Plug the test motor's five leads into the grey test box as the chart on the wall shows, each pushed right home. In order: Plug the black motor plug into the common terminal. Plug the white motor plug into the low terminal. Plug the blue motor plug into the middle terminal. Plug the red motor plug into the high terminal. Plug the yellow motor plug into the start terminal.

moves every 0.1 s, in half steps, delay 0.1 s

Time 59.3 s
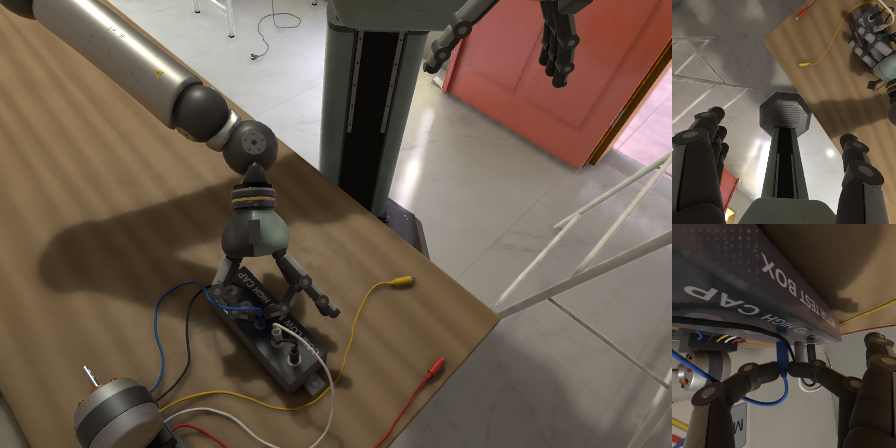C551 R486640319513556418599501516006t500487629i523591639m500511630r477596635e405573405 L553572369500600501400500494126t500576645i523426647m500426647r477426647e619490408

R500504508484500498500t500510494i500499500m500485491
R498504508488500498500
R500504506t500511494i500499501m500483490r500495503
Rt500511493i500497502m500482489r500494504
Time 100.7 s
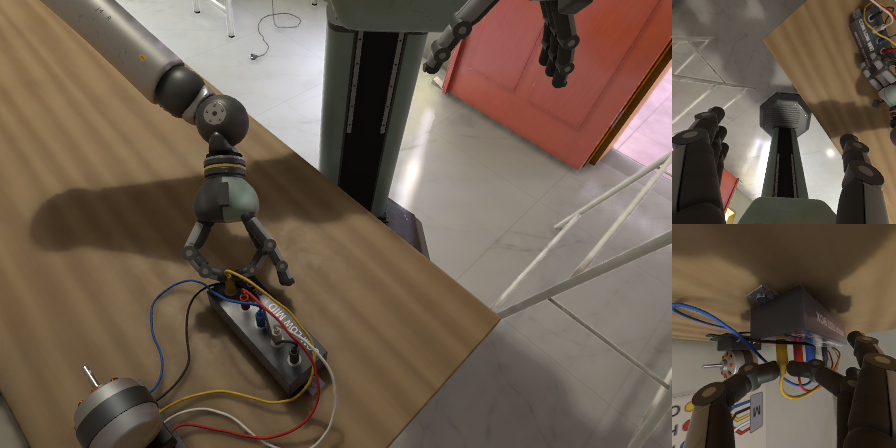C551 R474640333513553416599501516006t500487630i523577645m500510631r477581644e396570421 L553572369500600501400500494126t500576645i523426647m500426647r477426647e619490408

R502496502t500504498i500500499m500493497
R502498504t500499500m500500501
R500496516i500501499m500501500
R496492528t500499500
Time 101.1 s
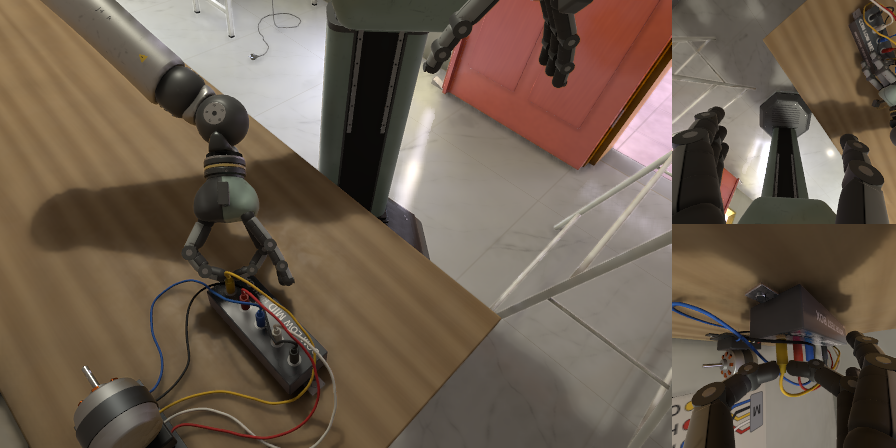C551 R474640334513553416599501516006t500486630i523577645m500510632r477581644e396570422 L553572369500600501400500494126t500576645i523426647m500426647r477426647e619490408

R482482538t500498500i500507497m500503499r500505497
R468472538t500495499i500511494m500506499r500512493
R448462526t500492499i500516491m500509499r500516489
R434456510t500490501i500517489m500510500r500514490
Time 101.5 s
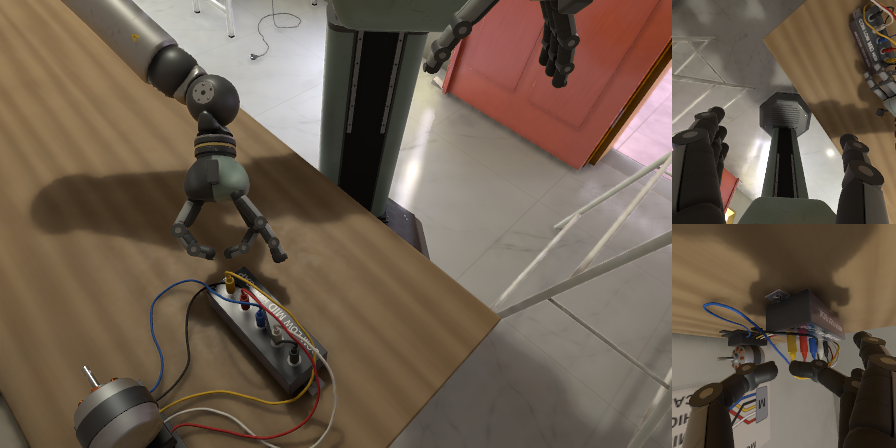C551 R467634341513553416599501516015t500482629i523587639m500516631r477592638e392565435 L553572369500600501400500494126t500576645i523426647m500426647r477426647e619490408

R432460502t500493500i500513491r500508493
R442466498i500509494m500504500r500507494
R456472496r500507494
R470480498i500502498
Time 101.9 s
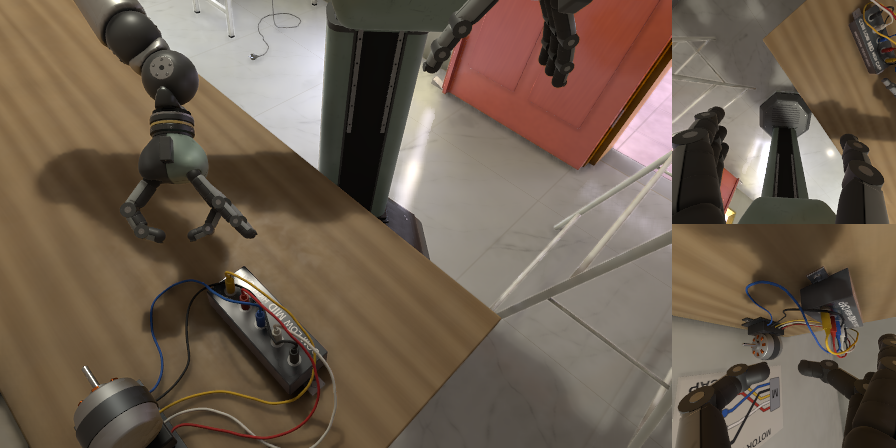C551 R453627340513553416599501516029t500476629i523602629m500523631r477600632e391558449 L553572369500600501400500494126t500576645i523426647m500426647r477426647e619490408

R484488500r500504496
Ri500501499
Ri500502498
hold
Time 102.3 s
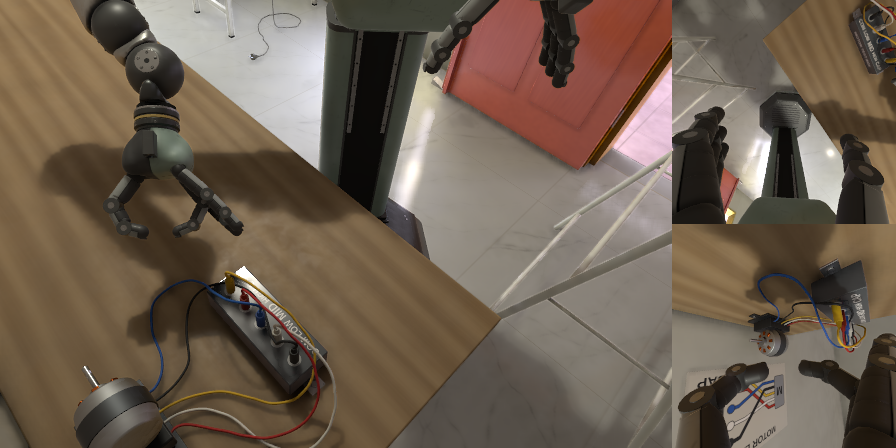C551 R452626340513553416599501516030t500475629i523599632m500523631r477603629e391558452 L553572369500600501400500494126t500576645i523426647m500426647r477426647e619490408

Ri500504496
Ri500504496
Ri500503498
hold
Ri500503497
Ri500502498
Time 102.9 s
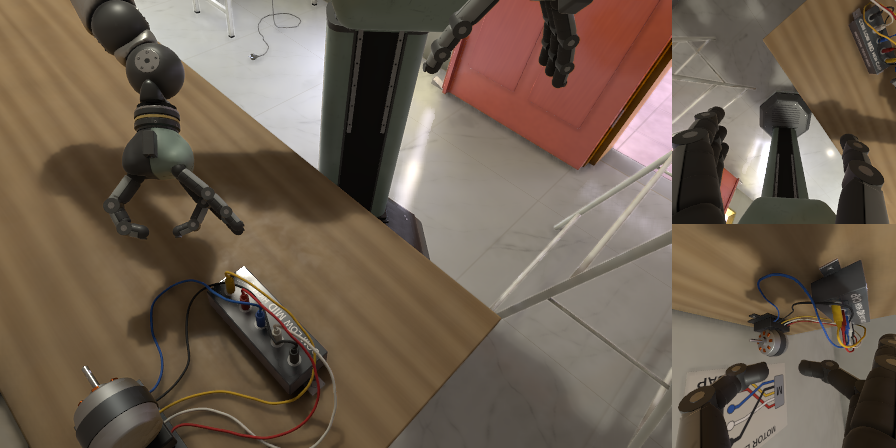C551 R452626340513553416599501516030t500475629i523602630m500523631r477603629e391558451 L553572369500600501400500494126t500576645i523426647m500426647r477426647e619490408

hold
hold
hold
hold
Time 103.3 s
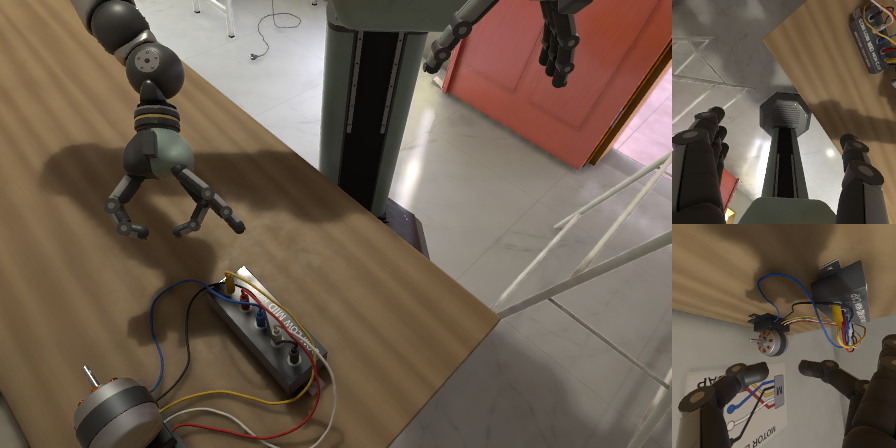C551 R452626340513553416599501516030t500475629i523602629m500523631r477603629e391558451 L553572369500600501400500494126t500576645i523426647m500426647r477426647e619490408

hold
hold
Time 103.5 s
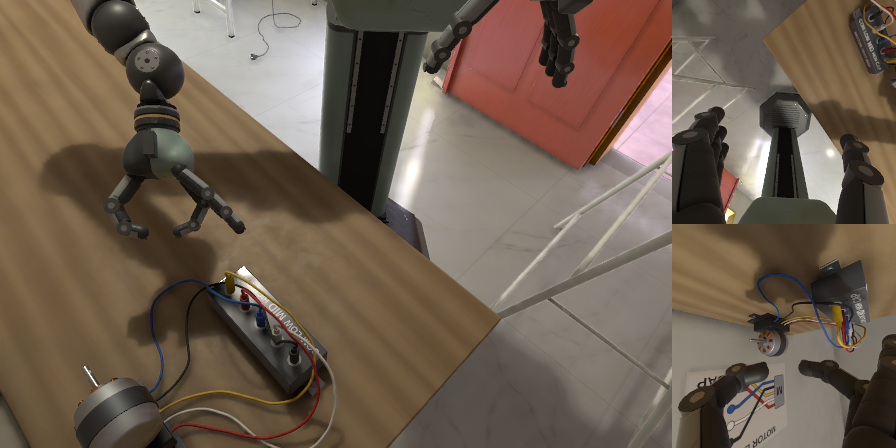C551 R452626340513553416599501516030t500475629i523603629m500523631r477603629e391558451 L553572369500600501400500494126t500576645i523426647m500426647r477426647e619490408

R502498502
done
